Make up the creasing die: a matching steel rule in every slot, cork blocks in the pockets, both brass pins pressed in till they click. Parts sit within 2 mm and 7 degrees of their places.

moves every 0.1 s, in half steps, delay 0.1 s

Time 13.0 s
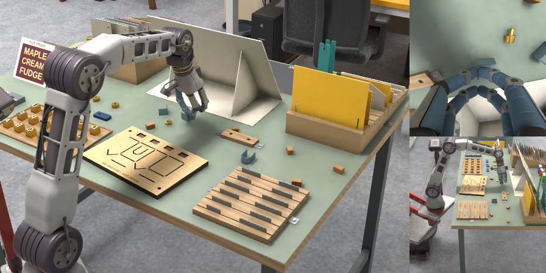C532 R489717642519597516435500576000t518494646i518507646m482506646r482494646e424645556

hold
R491484484500504500500
R480472462499510502500
R462476424499522502500
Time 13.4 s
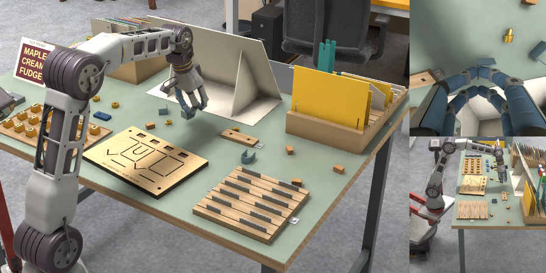C532 R489715641519597516436500577000t518494646i518507646m482506646r482494646e423644555

R446492393498532504500
R435496376498536504500
R432500370498536504500
R431500367498538504500
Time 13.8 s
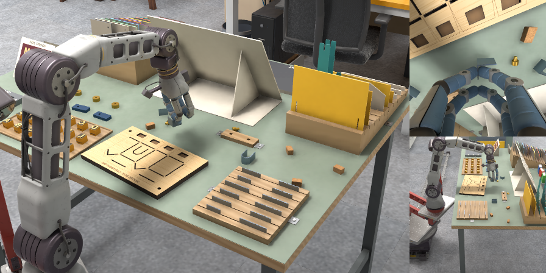C532 R478712621519597511453499588000t518494646i518507646m482506646r482494646e411638538

R433498368498538504500
R435500373498538504500
R439502382496534503500
R453512411497526501500
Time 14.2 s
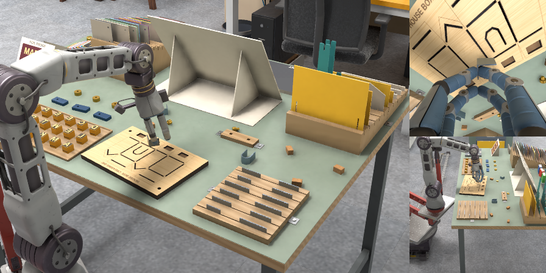C532 R464712593520598506479498598000t518494646i518507646m482506646r482494646e394637516

R472522444497516501500
R487518474499508502500
hold
hold
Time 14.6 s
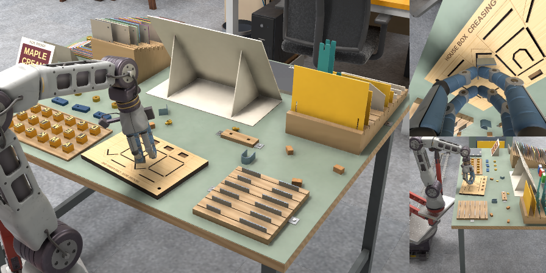C532 R457715579520598502492499600000t518494646i518507646m482506646r482494646e386639506

hold
hold
R500500500
R500504500
R499510497499502502500
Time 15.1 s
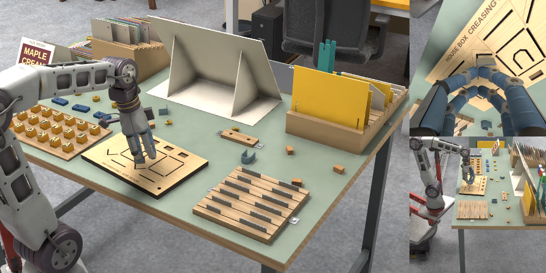C532 R457715579520598502493499600000t518494646i518507646m482506646r482494646e386639506

R499512497
R500512500
R500512500
R500512500
